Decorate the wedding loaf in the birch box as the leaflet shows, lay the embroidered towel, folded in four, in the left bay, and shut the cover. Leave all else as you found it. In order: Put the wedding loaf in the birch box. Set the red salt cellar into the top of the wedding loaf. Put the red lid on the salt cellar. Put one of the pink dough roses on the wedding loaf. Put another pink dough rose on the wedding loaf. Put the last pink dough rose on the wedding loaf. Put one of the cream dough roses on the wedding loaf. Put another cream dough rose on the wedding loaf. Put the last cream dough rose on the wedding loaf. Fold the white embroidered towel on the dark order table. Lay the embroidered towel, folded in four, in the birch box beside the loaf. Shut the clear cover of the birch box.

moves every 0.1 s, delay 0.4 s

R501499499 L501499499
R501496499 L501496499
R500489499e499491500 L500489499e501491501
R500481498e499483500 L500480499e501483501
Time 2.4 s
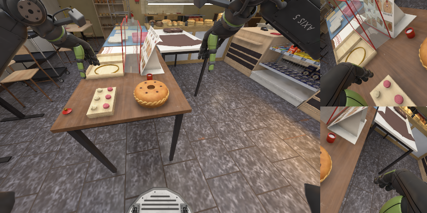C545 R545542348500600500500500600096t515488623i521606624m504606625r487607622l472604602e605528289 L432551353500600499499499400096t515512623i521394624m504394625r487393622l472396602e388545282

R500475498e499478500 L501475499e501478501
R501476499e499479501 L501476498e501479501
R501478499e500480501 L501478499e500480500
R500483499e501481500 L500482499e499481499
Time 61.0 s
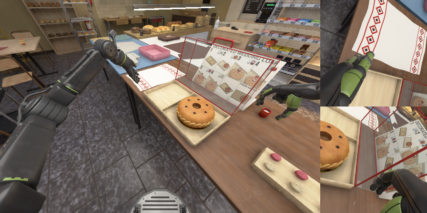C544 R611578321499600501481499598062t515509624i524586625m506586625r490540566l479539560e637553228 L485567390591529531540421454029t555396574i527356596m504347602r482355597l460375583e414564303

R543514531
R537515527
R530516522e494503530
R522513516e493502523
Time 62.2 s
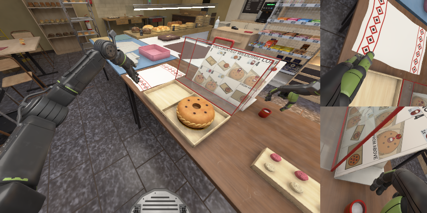C545 R652597349500600500483500599062t515508624i524585625m506585625r490540566l478539560e632559257 L484568389591529531540421454029t555396574i527356596m504347602r482355597l460375583e413564302

R499498499
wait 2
R498508501
R497519502
R497524501
R498523500
R498520499
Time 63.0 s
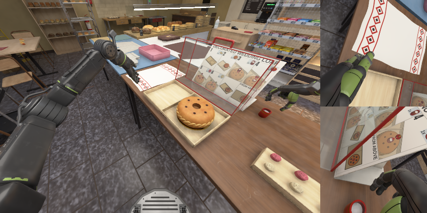C545 R653597349500600500483500599062t515508624i524585625m506585625r490540566l478539560e632559257 L484568389591529531540421454029t555396574i527356596m504347602r482355597l460375583e413564302

R499516499t500507500i500494500m500494500
R499508499t500513500i500488500m500488500
Ri500488500m500488500
Rt500510500i500489500m500489500
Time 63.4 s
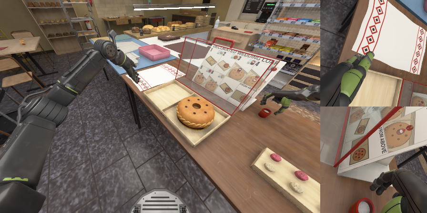C545 R652606350500600500483500599062t515508624i524585625m506585625r490540566l478539560e632562256 L484568389591529531540421454029t555396574i527356596m504347602r482355597l460375583e413564302

R499498499t500503500i500498500m500499500r500500499l501500499
Rt501507499i500498499m500498499r500500497l501500497
R499497499t501511498i499497499m500497499
R499487499t501509498m500496499r500500497
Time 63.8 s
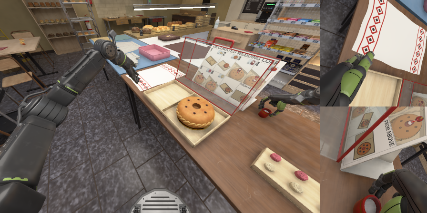C545 R652611350500600500483500599042t515518624i524575625m506575625r490540566l478539560e632563256 L484568389591529531540421454029t555396574i527356596m504347602r482355597l460375583e413564302

R499476499t500510498i499493499m500494499r500500497l500500497
R497466498
R493461495r500500497
R480460485r500500497l501501498
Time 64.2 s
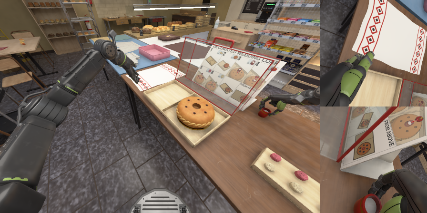C545 R652611350500600500483500599037t515522624i524573625m506573625r490540564l479539558e632563256 L484568389591529531540421454029t555396574i527356596m504347602r482355597l460375583e413564302

R466463473
R456471466r500501497l500501498
R450478464
R447483465
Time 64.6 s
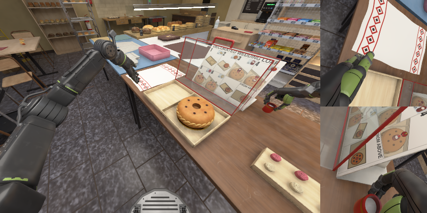C545 R651601350500600500483500599036t515522624i523572625m506572625r491540561l479539555e632560256 L484568389591529531540421454029t555396574i527356596m504347602r482355597l460375583e413564302

R447485466r499501499l500501498
R445486469
R442487474
R439490485r500501499
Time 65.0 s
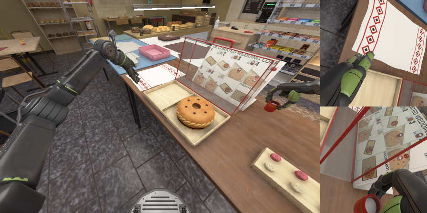C544 R634586337501600500483500599036t515522624i523572625m506572625r491541558l479541553e636556240 L484567389591529531540421454029t555396574i527356596m504347602r482355597l460375583e413564303

R437494497
R438499512
R441502523e492508557 Le500501500
R443504529
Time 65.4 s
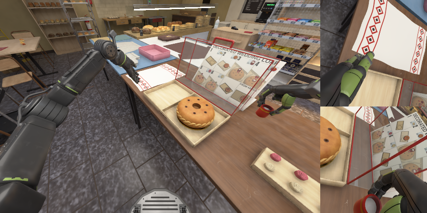C544 R611580324501600501483500599036t515522624i523572625m506572625r490542557l478542551e637553231 L485568389591529531540421454029t555396574i527356596m504347602r482355597l460375583e413564303

R445504530
R447505528
R451505526
R460506521
